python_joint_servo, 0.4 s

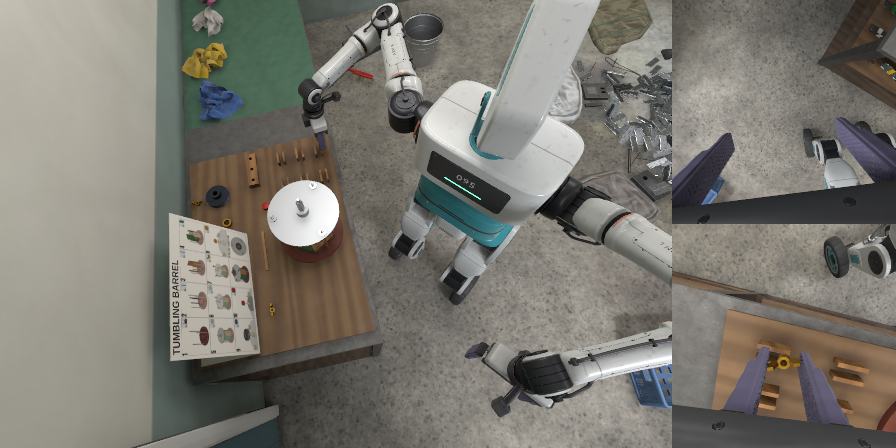R joints 82 138 -102 124 -95 72 19, 107 -554 89, 0 -1 -100, 54 84 -1, 37. L joints -34 131 32 107 120 -72 36, 428 311 240, 0 0 -100, 0 -100 0, 128. Torso joints 390. Base. Camera 618 92 1163, -25 -32 -91, -65 76 -10
right.servo_j([1.430, 2.406, -1.780, 2.158, -1.660, 1.258, 0.323])
right.gripper.move(0.037)
left.servo_j([-0.600, 2.293, 0.562, 1.873, 2.095, -1.262, 0.629])
left.gripper.move(0.128)
torso.move(0.390)
base.move(0.000, 0.000, 0.000)

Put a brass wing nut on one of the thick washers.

right.servo_j([1.441, 2.197, -1.610, 2.035, -1.573, 1.411, -0.103])
right.gripper.move(0.027)
left.servo_j([-0.602, 2.293, 0.561, 1.875, 2.093, -1.259, 0.629])
torso.move(0.391)
